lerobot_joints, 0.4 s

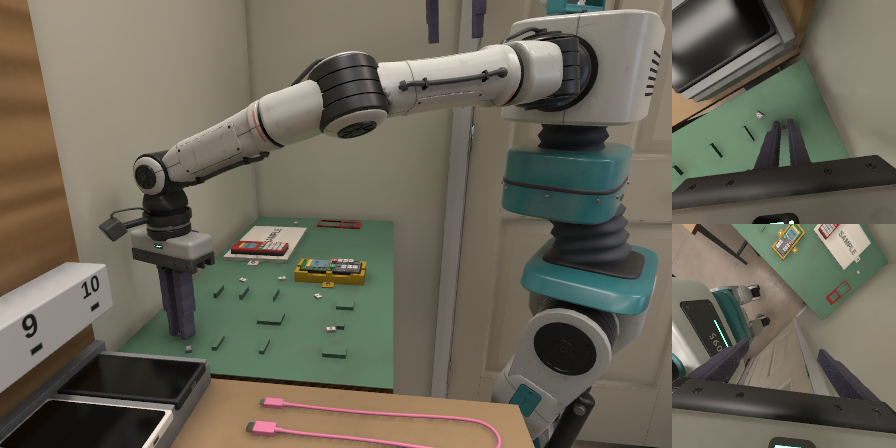R joints 153 7 -106 76 151 -108 0, 313 -27 504, -4 -11 -99, 92 -40 1, 128. L joints 80 64 -107 48 -75 68 -97, 456 620 15, 0 0 -100, 98 20 0, 14. Torso joints 388. Base. Camera -126 938 388, 60 -74 -30, -78 -63 0
{"right_j1.pos": 152.7, "right_j2.pos": 7.2, "right_j3.pos": -105.6, "right_j4.pos": 76.3, "right_j5.pos": 150.6, "right_j6.pos": -107.8, "right_j7.pos": -0.4, "right_grip.pos": 100, "left_j1.pos": 80.2, "left_j2.pos": 64.3, "left_j3.pos": -107.2, "left_j4.pos": 48.1, "left_j5.pos": -75.3, "left_j6.pos": 68.2, "left_j7.pos": -96.9, "left_grip.pos": 11, "t1.pos": 388.0, "forward.pos": 0.0, "left.pos": 0.0, "turn_left.pos": 0.0}

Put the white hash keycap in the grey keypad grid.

{"right_j1.pos": 152.7, "right_j2.pos": 7.2, "right_j3.pos": -105.5, "right_j4.pos": 76.3, "right_j5.pos": 150.6, "right_j6.pos": -107.8, "right_j7.pos": -0.4, "right_grip.pos": 100, "left_j1.pos": 86.7, "left_j2.pos": 69.8, "left_j3.pos": -107.1, "left_j4.pos": 60.8, "left_j5.pos": -81.0, "left_j6.pos": 72.1, "left_j7.pos": -92.7, "left_grip.pos": 9, "t1.pos": 388.0, "forward.pos": -0.2, "left.pos": 0.0, "turn_left.pos": 0.0}
